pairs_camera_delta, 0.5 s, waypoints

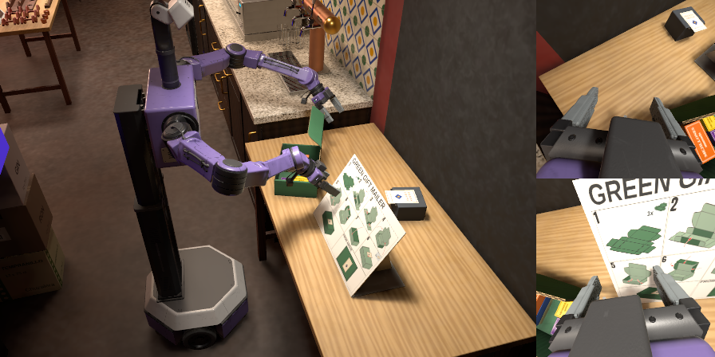R 229 19 1731, 69 42 59, 28 60 -75, 94. L 302 -288 2109, 61 78 13, -55 53 -64, 94. Base. Camera 1279, -3 -78 -62

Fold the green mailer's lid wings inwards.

R: position x=-31 y=-15 z=+16 rotation rx=+0.0 ry=+0.1 rz=+0.0 | L: position x=-36 y=+7 z=-11 rotation rx=+0.0 ry=+0.0 rz=-0.1 | base forward=+0 left=+0 turn_left=+0.0
